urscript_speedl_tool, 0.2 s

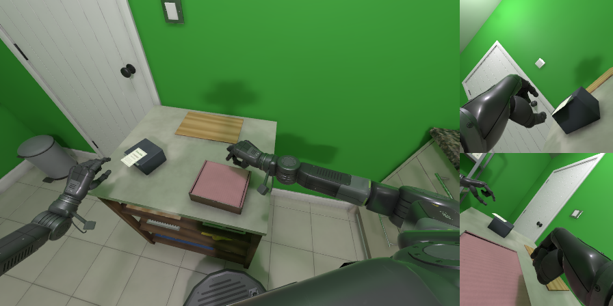R -3 527 435, -56 74 38, -61 -68 41, 0, tips 21 44 80, 18 48 125, 6 44 74, -10 40 66, -22 38 60. L -445 528 399, 19 41 89, -26 90 -35, 24, tips 15 -19 125, 15 -74 126, 6 -43 74, -10 -40 66, -21 -39 60. Base. Head -15 49. Camera 649, 0 75 66, 100 0 0

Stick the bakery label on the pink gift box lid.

speedl(in_tool([0.001, 0.001, 0.001, 0.00, 0.00, 0.00]), a=5) # right
rq_move(255) # right
set_thumb([0.000, 0.000, 0.000]) # right
set_index([0.000, 0.000, 0.000]) # right
set_middle([0.000, 0.000, 0.000]) # right
set_ring([0.000, 0.000, 0.000]) # right
set_little([0.000, 0.000, 0.000]) # right
speedl(in_tool([0.031, 0.050, 0.102, 0.00, 0.02, 0.00]), a=5) # left
rq_move(207) # left
set_thumb([0.000, -0.009, 0.000]) # left
set_index([0.000, 0.015, 0.000]) # left
set_middle([0.000, 0.000, 0.000]) # left
set_ring([0.000, 0.000, 0.000]) # left
set_little([0.000, 0.000, 0.000]) # left
set_base([0.000, 0.000, 0.00])
set_head([0.00, 0.00])
